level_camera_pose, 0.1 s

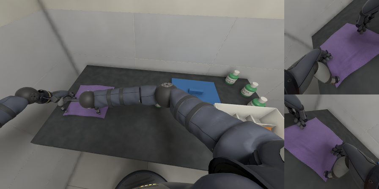R -244 568 383, -5 100 -2, -5 2 100, 67, tips 15 6 124, 21 87 125, 4 87 125, -13 88 122, -28 90 109. L -429 569 397, 5 100 -4, -20 -3 -98, 67, tips 15 -6 124, 21 -88 125, 4 -87 125, -13 -88 122, -27 -90 109. Base. Head -15 50. Camera 606, 0 77 64, 100 0 0
R439642346495600498495502600067t500500500i500500500m500500500r500500500l500500500 L393642349505600496480497402067t500500500i500500500m500500500r500500500l500500500 B500500500 E500500

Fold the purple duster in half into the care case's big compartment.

R439642353495600499495501600067t500501500 L393643356505600497480499402067m500501500l500500499
